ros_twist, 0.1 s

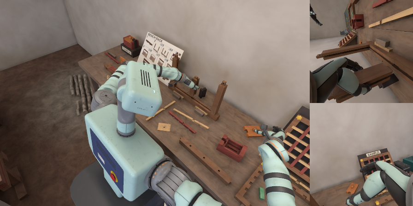R 537 -330 341, 47 67 -57, 82 -58 0, 70, tips 12 -2 105, 20 81 105, 5 81 105. L 709 181 157, 76 4 -64, -5 100 0, 28, tips 13 -19 104, 20 -58 105, 6 -60 105. Base. Camera -130 -373 1001, 45 52 -72, 75 -66 0

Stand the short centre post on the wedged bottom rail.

right_twist: {linear: {x: 0.000, y: 0.000, z: 0.000}, angular: {x: 0.00, y: 0.00, z: 0.00}}
right_gripper: {position: 0.070}
right_thumb: {thumb_x: 0.000, thumb_y: 0.000, thumb_z: 0.000}
right_index: {index_x: 0.000, index_y: 0.000, index_z: 0.000}
right_middle: {middle_x: 0.000, middle_y: 0.000, middle_z: 0.000}
left_twist: {linear: {x: 0.000, y: -0.002, z: -0.027}, angular: {x: 0.00, y: 0.00, z: 0.00}}
left_gripper: {position: 0.013}
left_thumb: {thumb_x: 0.000, thumb_y: 0.000, thumb_z: 0.000}
left_index: {index_x: 0.000, index_y: 0.000, index_z: 0.000}
left_middle: {middle_x: 0.000, middle_y: 0.000, middle_z: 0.000}
cmd_vel: {linear: {x: 0.000, y: 0.000}, angular: {z: 0.00}}
